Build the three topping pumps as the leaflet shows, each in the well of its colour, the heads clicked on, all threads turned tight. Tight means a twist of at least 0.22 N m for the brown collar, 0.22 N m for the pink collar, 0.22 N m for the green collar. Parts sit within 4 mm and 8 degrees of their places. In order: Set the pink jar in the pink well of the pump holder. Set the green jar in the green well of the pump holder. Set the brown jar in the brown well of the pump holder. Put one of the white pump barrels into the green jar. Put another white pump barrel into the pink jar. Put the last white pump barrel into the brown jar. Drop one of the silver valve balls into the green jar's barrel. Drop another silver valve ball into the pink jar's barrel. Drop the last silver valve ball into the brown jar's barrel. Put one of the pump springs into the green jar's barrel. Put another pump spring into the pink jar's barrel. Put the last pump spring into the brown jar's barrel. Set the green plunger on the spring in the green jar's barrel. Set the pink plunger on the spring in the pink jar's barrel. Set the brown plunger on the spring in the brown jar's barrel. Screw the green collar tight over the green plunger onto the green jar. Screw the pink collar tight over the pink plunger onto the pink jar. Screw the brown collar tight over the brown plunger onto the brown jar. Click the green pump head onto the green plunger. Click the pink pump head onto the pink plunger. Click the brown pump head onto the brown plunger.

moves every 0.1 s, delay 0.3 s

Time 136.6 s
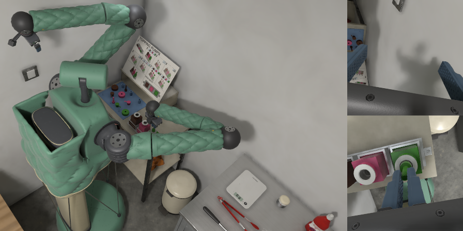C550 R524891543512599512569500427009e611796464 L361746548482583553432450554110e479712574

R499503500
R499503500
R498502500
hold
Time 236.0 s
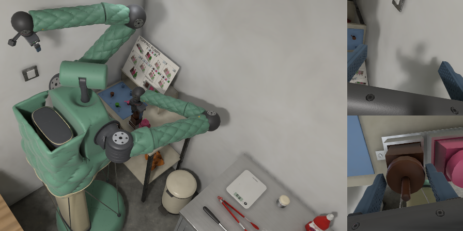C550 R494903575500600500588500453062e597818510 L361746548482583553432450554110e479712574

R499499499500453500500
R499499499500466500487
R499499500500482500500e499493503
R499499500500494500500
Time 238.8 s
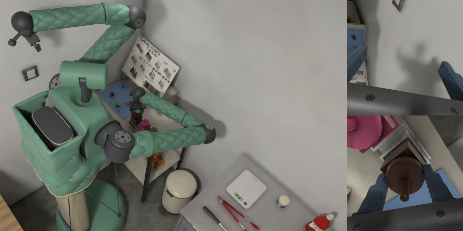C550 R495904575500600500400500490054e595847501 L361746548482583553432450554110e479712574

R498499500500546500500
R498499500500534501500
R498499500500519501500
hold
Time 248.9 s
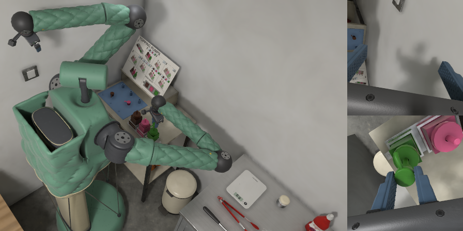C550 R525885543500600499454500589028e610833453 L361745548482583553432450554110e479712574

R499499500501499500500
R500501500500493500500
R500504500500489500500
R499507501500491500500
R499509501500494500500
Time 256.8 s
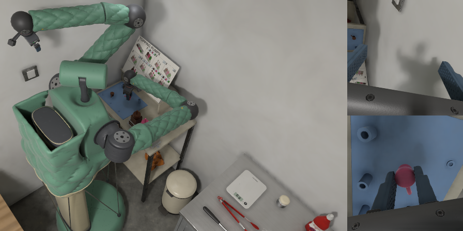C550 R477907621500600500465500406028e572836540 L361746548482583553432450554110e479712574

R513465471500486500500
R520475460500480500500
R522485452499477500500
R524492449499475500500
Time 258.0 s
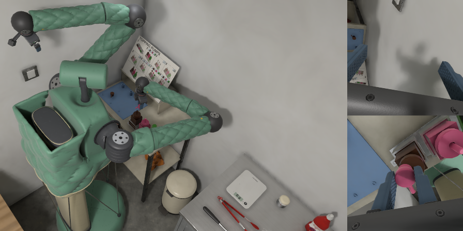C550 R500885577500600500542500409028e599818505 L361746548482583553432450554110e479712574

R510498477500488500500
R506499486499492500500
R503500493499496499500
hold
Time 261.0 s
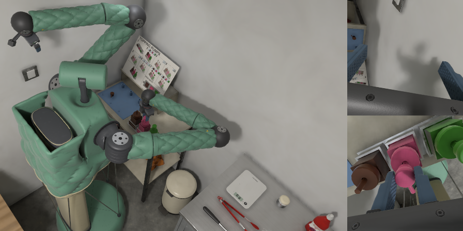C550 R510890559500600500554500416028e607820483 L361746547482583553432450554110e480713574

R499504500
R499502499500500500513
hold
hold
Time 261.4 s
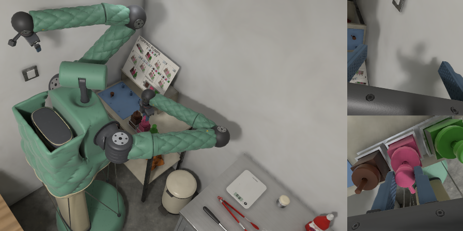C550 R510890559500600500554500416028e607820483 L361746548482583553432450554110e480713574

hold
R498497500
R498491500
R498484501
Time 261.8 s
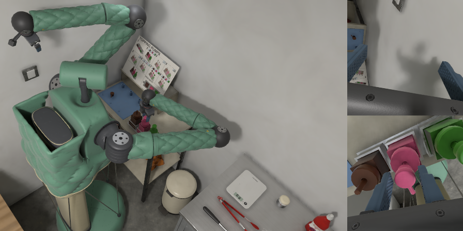C550 R510891559499600500554500416041e607820482 L361746548482583553432450554110e479712574

R498475501
R496469504500499500500
R489477512500496500500e496486516
R481490522500493500503e491493532 Le508509505
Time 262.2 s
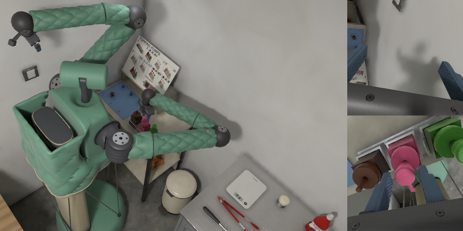C550 R510887559500600500554500416041e607817483 L361745547482583553432450554110e479712574

R473505533500490499500
R468514540500489500500
R465516544500487500500
R464517543500487500500
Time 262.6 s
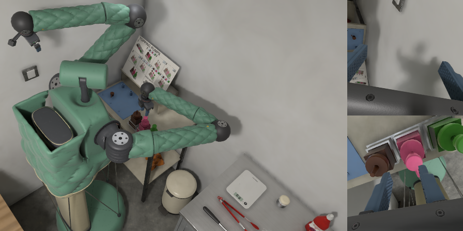C550 R505880565500600500560500420041e604814495 L361746547482583553432450554110e479712574

R464517542501486500500
R464517543501486500500
R465518542501487500500e469510546
R466517542501487500500e468510543
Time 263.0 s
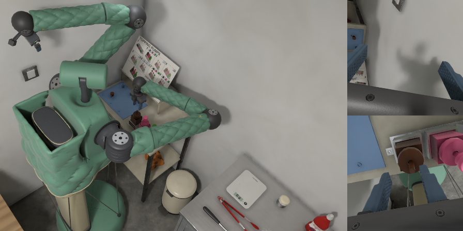C550 R492886581500600499572500430044e596818512 L361746548482583553432450554110e479712574

R466517543501487500500
R465517544500486500500
R466517543500486500500
R465517542501487500500
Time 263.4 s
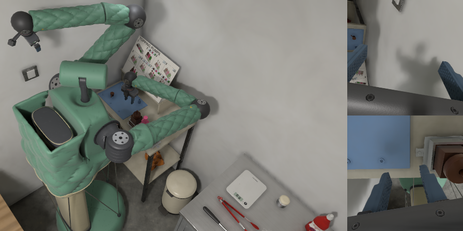C550 R476895601500600500585500448044e578823536 L361746548482583553432450554110e479712574

R466517542501487500500
R466516541501487500500
R468516540501487500500
R469517538501488500500
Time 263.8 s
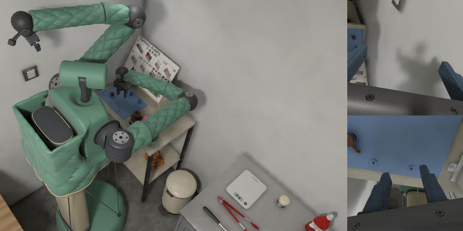C550 R461902619500600499594500465044e561827552 L360746548482583553432450554110e479712574

R477519530501490500500
R485520520501493500500
R493517509
R497511502
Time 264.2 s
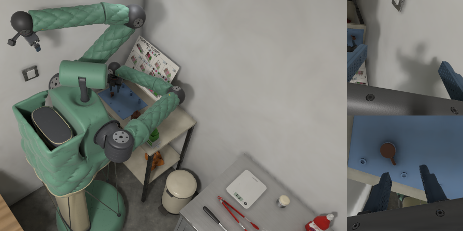C550 R447910635500600499598500482044e544831562 L360746548482583553432450554110e479712573

R500506499
hold
hold
R500498499
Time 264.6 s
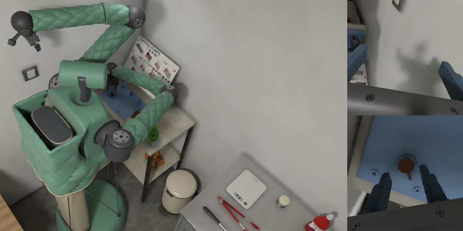C550 R444917639500600500599500487044e541835564 L361746548482583553432450554110e480712573

hold
hold
R501498498
R502498497
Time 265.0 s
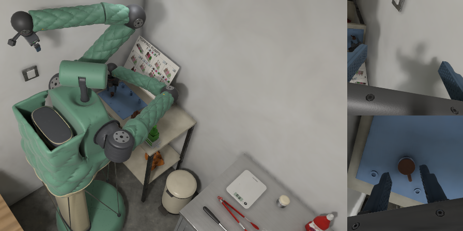C550 R444917639500600500599500487044e541835564 L360746548482583553432450554110e479712573

hold
R501498498
R500498499
hold
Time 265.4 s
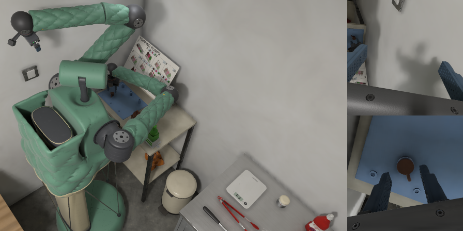C550 R445917639500600500599500487044e541835563 L361746548482583553432450554110e480712573

R500500499
R500504499
R500510499500499500500
R500516499
R500518499
R500514498
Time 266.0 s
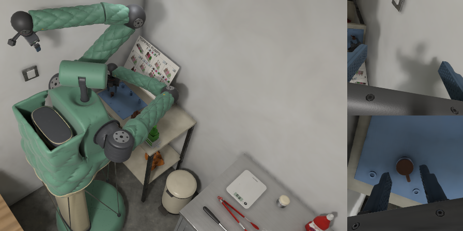C550 R445918639500600500599500487044e541835563 L360746548482583553432450554110e480712573

R500508498
hold
hold
R499498499500500500478
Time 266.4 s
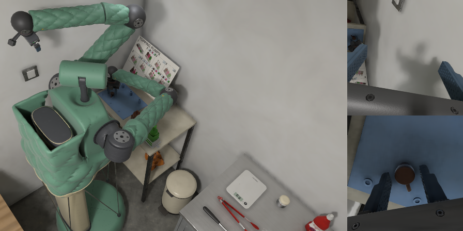C550 R445925639500600500599500487044e540839563 L361746548482583553432450554110e480712573

hold
hold
hold
hold
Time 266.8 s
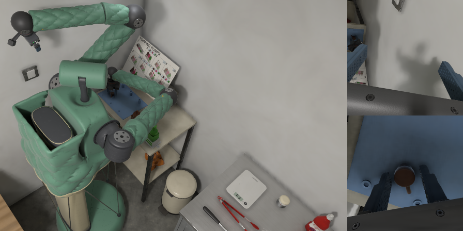C550 R445926639500600500599500487044e540839563 L361746548482583553432450554110e480712573

R500494499
R500487499
R500475499501500500490
R500463498
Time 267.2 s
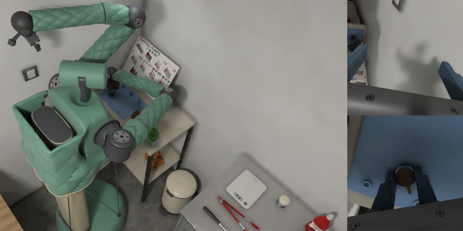C550 R445925639500600500599500487028e540839563 L361746548482583553432450554110e480712573

R501455497
R502452496
R506454492499502500500e511484496
R510456485499505500500e518484491
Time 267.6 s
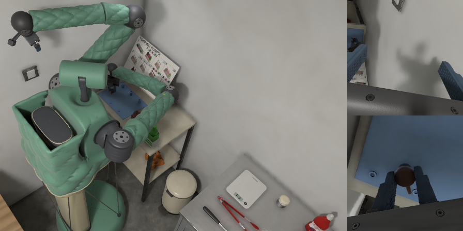C550 R445912639500600501599500487028e542831564 L361746548482583553432450554110e480712573

R518464474500508500500
R526473464500510500500
R532480456500513501500
R534488453499514500500
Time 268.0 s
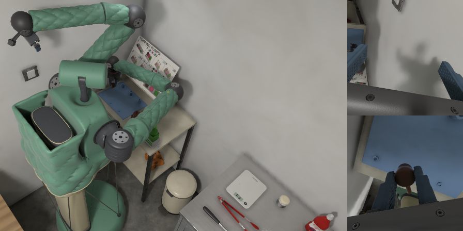C550 R449895633500600500598500481028e550823560 L360746548482583553432450554110e480712573

R535492452499514500500
R534493453499514500500
R533494453500514500500
R534494452500514500500
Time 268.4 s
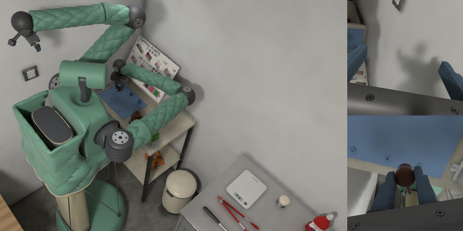C550 R463889615500600500593500463028e568819547 L361746548482583553432450554110e479712573

R535493452499514500500
R535493452499514500500
R533493454499514500500
R530494458499513500500
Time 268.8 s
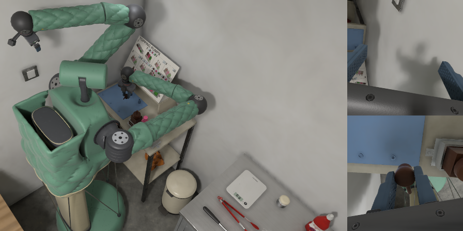C550 R478887597500600501584501445028e583818530 L361746548482583553432450554110e479712574

R525494465499510500500
R519496472500508500500
R512498482500505499500
R506500490500503499500
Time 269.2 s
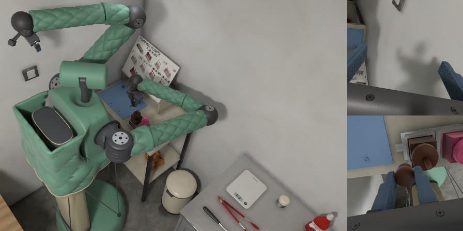C550 R491885580499600500573501431028e595817512 L361746548482583553432450554110e479712574

hold
R500500499
R499500500
hold
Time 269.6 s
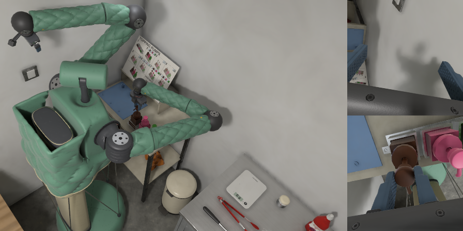C550 R495884575500600500569500427028e599817506 L361746548482583553432450554110e479712574

hold
hold
R498499500
R497499501
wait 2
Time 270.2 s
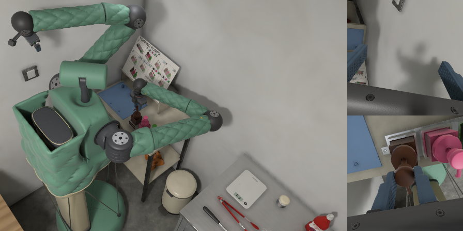C550 R495885575500600500569500427028e599817506 L361746548482583553432450554110e479712574

hold
R499500499
R498503499
R498506499500501500500
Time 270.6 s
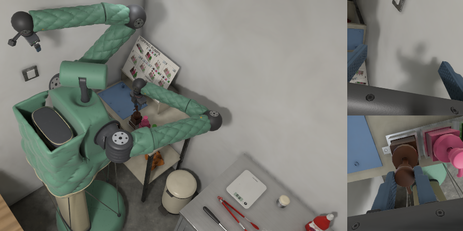C550 R495885575500600500569500427028e598817507 L361746548482583553432450554110e479712574

R498508499
R499509500
R499511500
R499512499
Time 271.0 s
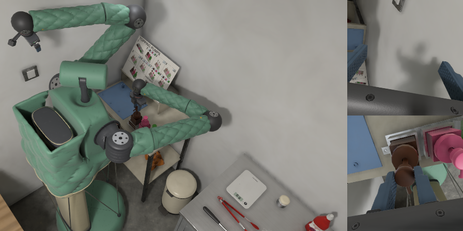C550 R494887575500600500568500427028e598819507 L361746548482583553432450554110e479712574

R499513499
R499513500
hold
hold
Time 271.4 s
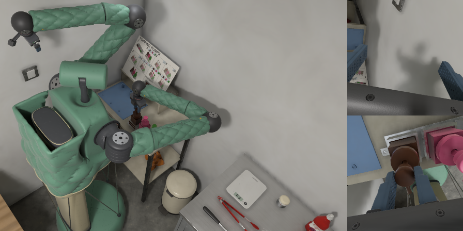C550 R494890575500600501568500427028e598821507 L361746547482583553432450554110e479712574

hold
R499509499
R499506499
R499503499
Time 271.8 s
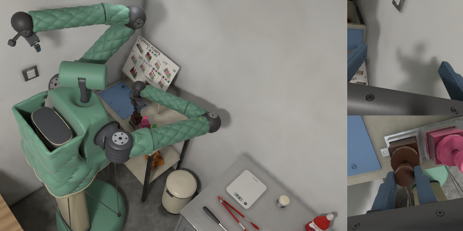C550 R494890575500600501568500427028e598821507 L361746547482583553432450554110e480713574

R499502499499500500513
R498501499
hold
hold
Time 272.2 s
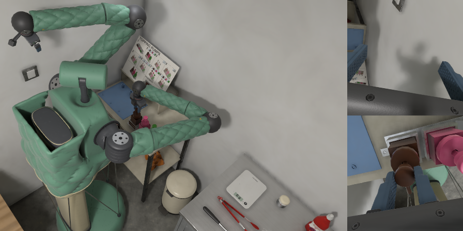C550 R495890575500600500568500427028e598821507 L361746548482583553432450554110e480713574

hold
R499494499
R500488499
R501479499
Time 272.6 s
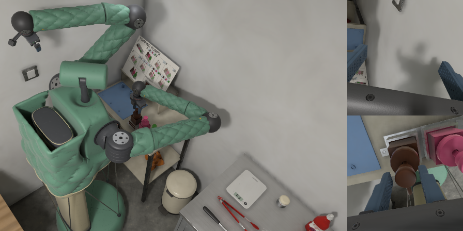C550 R494891575500600500568500427041e598821507 L361746548482583553432450554110e479712574

R504471499500500500519
R510466497e507479487
R515466496e510477481
R516472495
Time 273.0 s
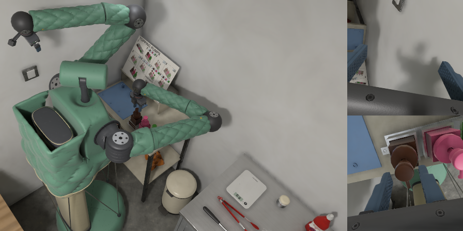C550 R495883575500600500568500427047e599817506 L361746548482583553432450554110e479712574

R513477496
R508484497
R504491498500500500500
R501495500
